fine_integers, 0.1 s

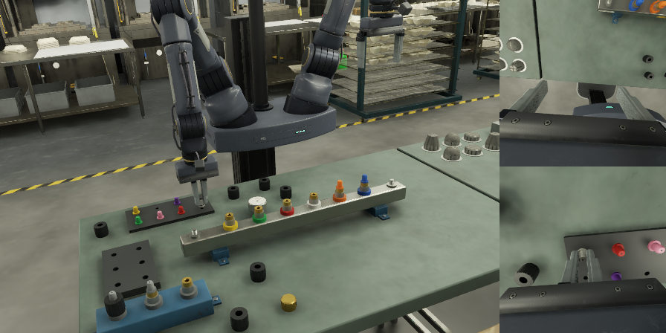R 366 -350 858, 0 0 -100, 0 -100 0, 12. L 395 207 1185, 0 0 -100, 0 -100 0, 110. Base. Camera 1429 -552 1437, -86 29 -41, 34 94 -7
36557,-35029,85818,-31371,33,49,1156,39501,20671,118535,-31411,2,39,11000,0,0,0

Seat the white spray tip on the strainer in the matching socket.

37749,-33615,88948,-31368,25,47,654,39466,20685,118548,-31412,1,38,11000,4,-1,0
